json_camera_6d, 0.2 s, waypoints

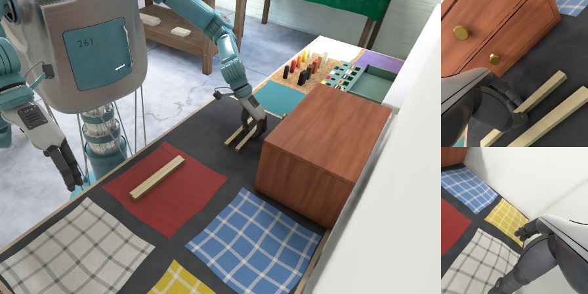R -321 39 620, -6 74 67, 73 49 -48, 96, tips 15 -12 123, 21 106 124, 4 106 125. L 107 -49 1071, -6 74 67, -83 -41 38, 12, tips 16 -32 124, 21 -59 126, 4 -59 126. Base. Camera 687, 6 -74 -67
{"right": {"position": [-0.321, 0.039, 0.620], "rotation": [0.680, -0.458, 0.573, 0.731, 0.489, -0.477], "gripper": 0.096, "thumb": [0.015, -0.012, 0.123], "index": [0.021, 0.106, 0.124], "middle": [0.004, 0.106, 0.125]}, "left": {"position": [0.107, -0.049, 1.071], "rotation": [-0.554, 0.530, -0.642, -0.830, -0.410, 0.378], "gripper": 0.012, "thumb": [0.016, -0.032, 0.124], "index": [0.021, -0.059, 0.126], "middle": [0.004, -0.059, 0.126]}, "base": [0.000, 0.000, 0.000]}

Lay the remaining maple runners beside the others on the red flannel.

{"right": {"position": [-0.321, 0.039, 0.620], "rotation": [0.680, -0.458, 0.572, 0.731, 0.489, -0.477], "gripper": 0.096, "thumb": [0.015, -0.012, 0.123], "index": [0.021, 0.106, 0.124], "middle": [0.004, 0.106, 0.125]}, "left": {"position": [0.107, -0.049, 1.071], "rotation": [-0.554, 0.530, -0.642, -0.830, -0.410, 0.378], "gripper": 0.016, "thumb": [0.016, -0.030, 0.124], "index": [0.021, -0.062, 0.126], "middle": [0.004, -0.062, 0.126]}, "base": [0.000, 0.000, 0.000]}
